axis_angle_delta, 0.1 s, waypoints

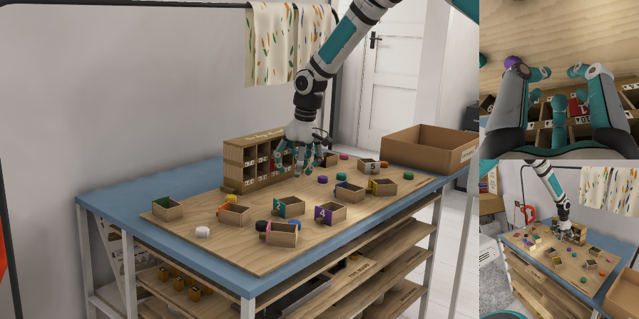R 647 -140 63, 14 -3 -99, 97 22 13, 48, tips 0 -35 147, 33 -11 147, 24 33 147, 13 -17 93, -39 -13 147. Base. Camera 83 1043 487, 51 -80 -30, -84 -54 1

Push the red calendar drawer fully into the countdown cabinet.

position: 0.2 0.0 0.0; rotation: 0.10 -0.99 -0.03 0.1; gripper: 4.9; thumb: 0.0 0.0 -0.1; index: 0.0 0.0 0.0; middle: 0.0 0.3 0.0; ring: 0.0 0.0 0.1; little: 0.0 0.0 0.0
base: 0.0 0.0 0.0
